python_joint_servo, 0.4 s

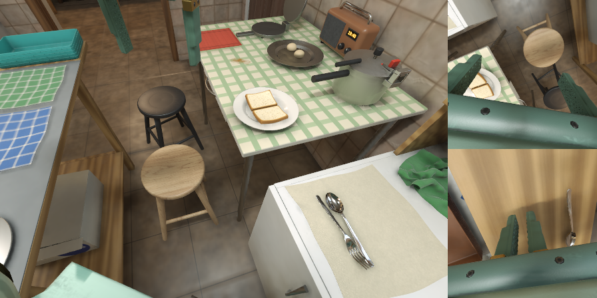R joints 125 100 -89 82 -148 120 -100, 358 -720 285, 16 -23 -96, 58 -76 28, 13. L joints 140 47 -97 106 164 -127 105, 458 219 392, 0 0 -100, 0 100 0, 110. Torso joints 218. Base. Head 19 52. Camera 192 24 544, 59 20 -79, 32 -95 0
right.servo_j([2.182, 1.754, -1.558, 1.438, -2.575, 2.095, -1.742])
right.gripper.move(0.013)
left.servo_j([2.435, 0.819, -1.700, 1.847, 2.858, -2.212, 1.837])
left.gripper.move(0.110)
torso.move(0.218)
base.move(0.000, 0.000, 0.000)
head.move(0.324, 0.905)

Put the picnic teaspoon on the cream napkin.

right.servo_j([2.177, 1.653, -1.577, 1.094, -2.515, 1.946, -1.890])
left.servo_j([2.432, 0.819, -1.700, 1.847, 2.856, -2.211, 1.836])
base.move(0.000, 0.000, 0.001)
